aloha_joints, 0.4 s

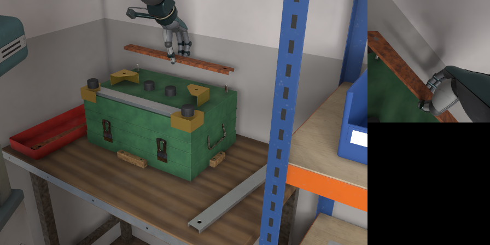R joints 34 54 96 -6 -9, 580 -334 250, -6 -7 -100, 89 -45 -2, 30, tips 16 24 124, 21 69 125, 5 69 125. Torso joints 794. Base. Camera -583 -465 634, 88 9 -46, 9 -100 -1
[0.586, 0.937, 1.674, -0.105, -0.155, 0.31, 0.016, 0.024, 0.124, 0.021, 0.069, 0.125, 0.005, 0.069, 0.125, 0.794, 0.000, 0.000, 0.000]

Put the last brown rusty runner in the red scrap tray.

[0.512, 0.798, 1.869, 0.014, -0.244, 0.16, 0.018, 0.052, 0.115, 0.020, 0.052, 0.120, 0.005, 0.059, 0.122, 0.794, 0.000, 0.000, 0.000]
